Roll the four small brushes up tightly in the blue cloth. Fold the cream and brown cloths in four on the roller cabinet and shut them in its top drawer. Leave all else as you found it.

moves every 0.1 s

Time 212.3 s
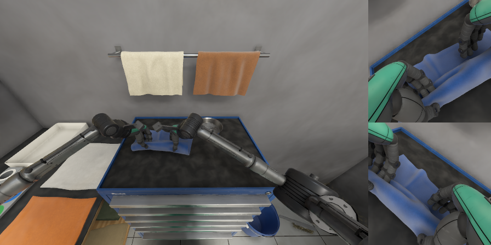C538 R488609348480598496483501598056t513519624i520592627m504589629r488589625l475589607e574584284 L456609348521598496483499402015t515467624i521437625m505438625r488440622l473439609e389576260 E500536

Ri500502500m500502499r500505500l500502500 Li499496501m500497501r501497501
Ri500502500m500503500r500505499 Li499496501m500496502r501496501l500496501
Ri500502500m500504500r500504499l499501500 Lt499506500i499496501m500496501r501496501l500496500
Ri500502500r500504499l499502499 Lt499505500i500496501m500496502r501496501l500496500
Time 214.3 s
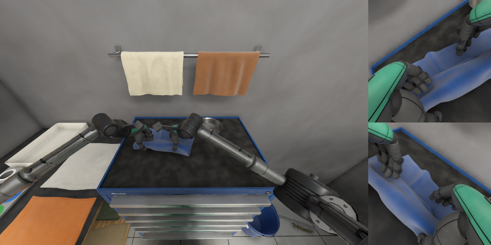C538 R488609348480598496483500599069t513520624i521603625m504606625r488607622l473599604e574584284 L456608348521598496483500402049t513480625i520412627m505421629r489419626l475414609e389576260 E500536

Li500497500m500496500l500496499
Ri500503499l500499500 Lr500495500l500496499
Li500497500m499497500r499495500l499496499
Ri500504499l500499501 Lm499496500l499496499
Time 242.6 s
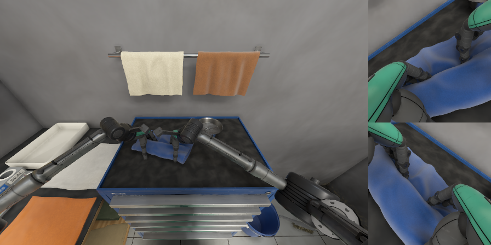C538 R489614345480598492483504599089t515488623i524583629m505602626r487606621l473603603e574586282 L459614347521597491483495402096t515512623i523405627m504395625r488394621l472396602e392579262 E500536

Ri499493500 Li502507501
Li500507501
Ri499493500 Li500507501m500502501
Li499507501
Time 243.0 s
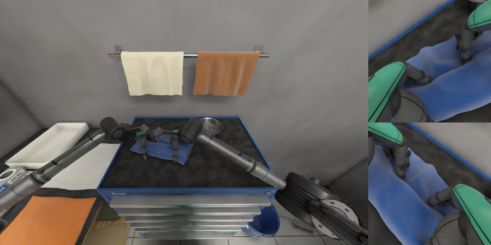C538 R489614345480598492483504599088t515488623i523581629m505602626r487606621l473603603e574586282 L459614347521597491483495402092t515512623i524416629m504395625r488394621l472396602e392579262 E500536

Ri500493500 Li499507501
R500503500 Li499507500
Ri500493500 Li499507500
Li500507500
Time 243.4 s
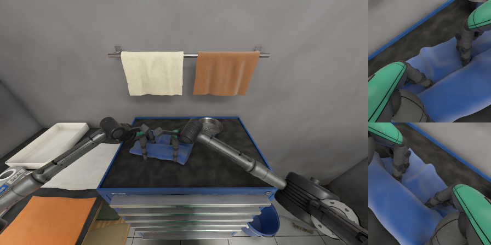C538 R489614345480598492483504599087t515489623i523579629m505602626r487606621l473603603e574586282 L459614347521597491483495402087t515512623i522426629m504395625r488394621l472396602e392579262 E500536

Ri500493500 Li500507499
hold
Li499507499
Ri499493500 Li499507499
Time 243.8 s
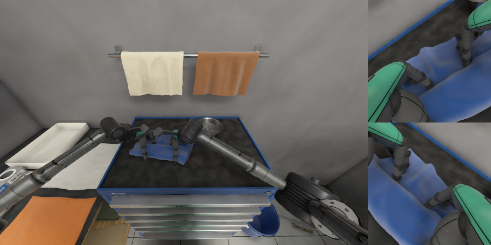C538 R489614345480598492483504599086t515488623i523578629m505601626r487606621l473603603e574586282 L459614347521597491483495402084t515512623i522432629m504395625r488394621l472396602e392579262 E500536

Ri498503500 Li499507499
Ri499493500 Li500507498
Ri500493500 Li500507498
Li499507498
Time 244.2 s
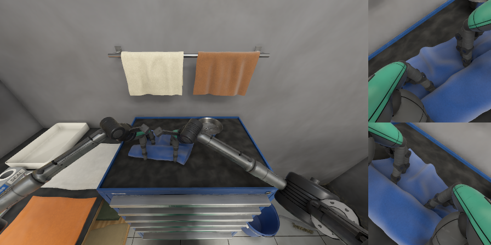C538 R489614345480598492483504599086t515488623i523578630m505601626r487606621l473603603e574586282 L459614347521597491483495402081t515512623i522439627m505395625r488395622l472396602e392579262 E500536

Ri500493500 Li499506498
Li499506498
hold
Ri500493500
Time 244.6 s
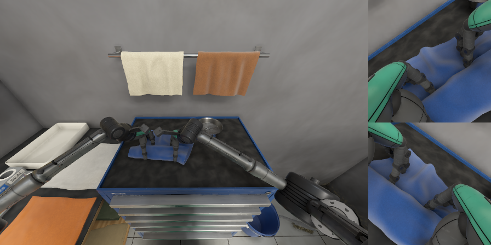C538 R489614345480598492483504599085t515488623i523576630m505601626r487606621l473603603e574586282 L459614347521597491483495402080t515513623i521441626m505395625r488395622l472396602e392579262 E500536

hold
hold
Ri499493500
hold
hold
Ri500493500
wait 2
Ri499495500
